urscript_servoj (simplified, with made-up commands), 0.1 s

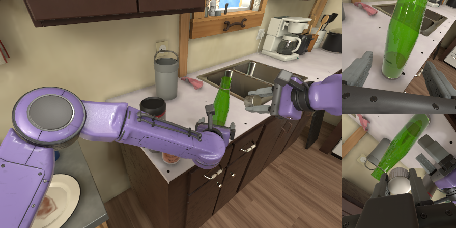R joints 121 60 77 103 94 50 -67, 606 -160 1145, 62 57 -54, -71 12 -69, 38. L joints 121 4 55 95 18 63 101, 637 -75 1022, 92 -21 -32, -21 -98 6, 94. Torso joints 692. Camera 136 13 1423, 79 13 -60, 16 -99 0
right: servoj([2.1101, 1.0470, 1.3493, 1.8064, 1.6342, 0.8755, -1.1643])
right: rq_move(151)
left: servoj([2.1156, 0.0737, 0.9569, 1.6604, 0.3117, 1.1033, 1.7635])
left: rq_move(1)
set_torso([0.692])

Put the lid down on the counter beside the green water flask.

right: servoj([1.9222, 1.2095, 1.3625, 1.9629, 1.6408, 0.3640, -0.8204])
right: rq_move(255)
left: servoj([2.1451, 0.1764, 1.0260, 1.7210, 0.5344, 0.9843, 1.6496])
